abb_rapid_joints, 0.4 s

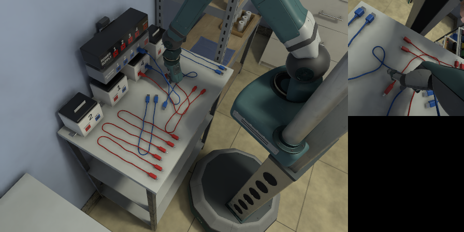R joints -27 42 114 24 -155, 480 184 41, 60 2 -80, -80 -3 -60, 0, tips 72 49 108, 20 45 120, 5 40 64. Torso joints 714. Base. Camera -109 656 841, 42 -38 -82, -61 -79 5
MoveAbsJ [-27.1,42.0,113.9,24.3,-154.6], vmax, fine, tool0;
g_MoveTo 0.0;
Set_thumb [71.9,49.1,108.0];
Set_index [20.1,45.1,119.6];
Set_middle [5.4,40.0,63.9];
Set_torso [714.1];
Set_base [0.0,0.0,0.0];

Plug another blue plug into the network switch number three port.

MoveAbsJ [-27.1,42.4,113.7,24.0,-154.1], vmax, fine, tool0;
Set_thumb [72.5,48.6,107.6];
Set_index [20.1,45.0,119.5];
Set_middle [5.4,40.3,64.4];
Set_base [0.1,0.0,0.0];
